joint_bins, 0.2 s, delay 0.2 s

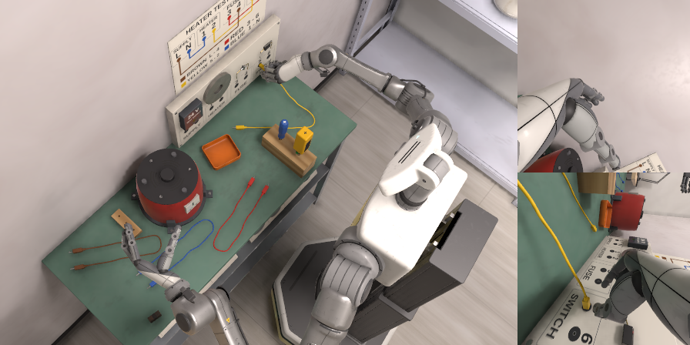R joints 14 46 -9 85 -88 41 59, 685 -351 107, 85 -7 -53, 7 100 -1, 19, tips 15 26 134, 16 76 135, 7 46 80, -11 44 71. L joints -16 59 21 135 40 -18 125, 527 416 447, 57 -81 15, -82 -57 3, 104, tips 9 10 133, 25 -112 135, 7 -113 135, -11 -113 131. Torso joints 774. Base. Camera 135 641 1755, 19 -36 -92, -81 -58 6

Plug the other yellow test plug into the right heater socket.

139 135 104 127 164 136 113 47 128 128 128 128 128 128 128 128 128 128 128 128 128 128 128 128 128 128 128 255 128 128 128 128 128 128 128 128 128 128 128 128 128 128 128 128
